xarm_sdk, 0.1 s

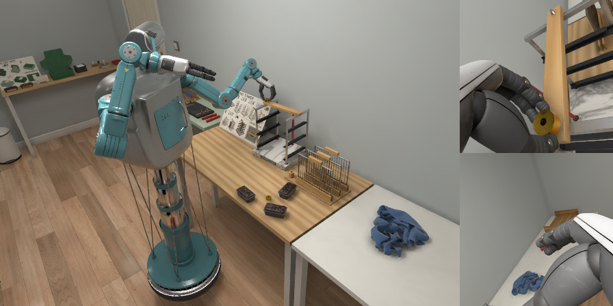R 419 -196 1549, 35 80 -49, 92 -39 1, 96, tips 15 -12 123, 21 106 124, 4 106 125. L 377 613 1126, 1 0 -100, -100 -6 -1, 24, tips 15 -26 124, 25 -67 125, 8 -63 125. Base. Camera 952 -1103 1871, -38 76 -52, 91 40 -8
right.set_servo_cartesian([418.9, -196.2, 1549.1, 178.7, -60.5, 68.1])
right.set_gripper_position(850)
right.move_thumb(15.0, -12.0, 123.1)
right.move_index(21.2, 105.6, 124.3)
right.move_middle(4.0, 106.3, 125.3)
left.set_servo_cartesian([376.9, 613.4, 1126.0, -179.7, 0.1, -86.3])
left.set_gripper_position(212)
left.move_thumb(15.1, -25.9, 123.8)
left.move_index(25.2, -66.5, 125.4)
left.move_middle(8.3, -63.2, 124.6)
base.move(0.0, 0.0, 0.0)

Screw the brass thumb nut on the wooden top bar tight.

right.set_servo_cartesian([419.0, -196.4, 1549.0, 178.7, -60.5, 68.1])
left.set_servo_cartesian([376.8, 613.1, 1125.8, -179.7, 0.1, -86.4])
left.set_gripper_position(290)
left.move_thumb(15.1, -22.0, 123.9)
left.move_index(24.2, -70.5, 125.4)
left.move_middle(7.3, -70.2, 124.6)
base.move(0.1, -0.2, 0.0)
